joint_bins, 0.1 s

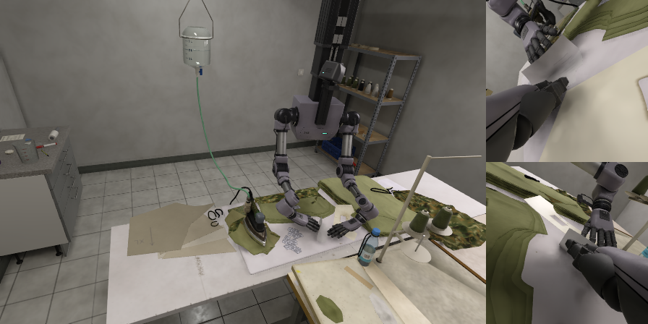R joints 18 -1 77 46 -94 -76, 468 -126 788, -12 16 -98, 14 98 15, 29, tips 56 104 74, 30 143 97, 5 153 102, -20 145 98, -44 123 85. L joints 21 -2 70 42 -79 -94, 531 123 765, 21 -11 -97, -5 99 -13, 30, tips 56 -104 74, 30 -143 97, 5 -154 102, -20 -145 98, -44 -123 85. Torso joints 504. Base. Camera 1617 -643 1890, -86 10 -50, 8 99 7

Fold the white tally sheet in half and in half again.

128 130 125 130 130 126 79 128 128 128 128 128 128 128 128 128 128 128 128 128 128 128 128 128 128 128 128 128 70 128 128 128 128 128 128 128 128 128 128 128 128 128 128 128 128 128 128 128
